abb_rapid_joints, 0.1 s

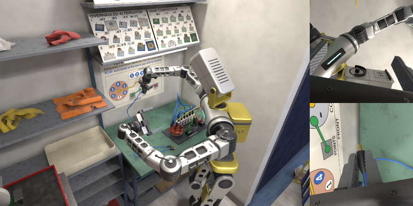R joints 116 66 -111 86 79 -88 -35, 499 -480 309, 20 -31 -93, -76 55 -35, 13. L joints 84 33 -77 77 -14 91 -131, 387 37 413, -69 -72 -13, 41 -53 74, 110. Torso joints 475. Base. Camera 342 911 1043, 4 -86 -52, -100 -5 -1
T_ROB_R: MoveAbsJ [115.9,65.7,-111.3,85.5,79.1,-87.9,-34.5], vmax, fine, tool0;
T_ROB_R: g_MoveTo 13.5;
T_ROB_L: MoveAbsJ [83.5,33.0,-77.3,77.4,-14.5,91.5,-130.9], vmax, fine, tool0;
T_ROB_L: g_MoveTo 110.0;
Set_torso [475.0];
Set_base [0.0,0.0,0.0];

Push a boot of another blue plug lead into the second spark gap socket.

T_ROB_R: MoveAbsJ [112.7,69.7,-110.5,78.0,85.9,-87.0,-51.6], vmax, fine, tool0;
T_ROB_R: g_MoveTo 0.0;
Set_base [-0.1,0.1,0.0];
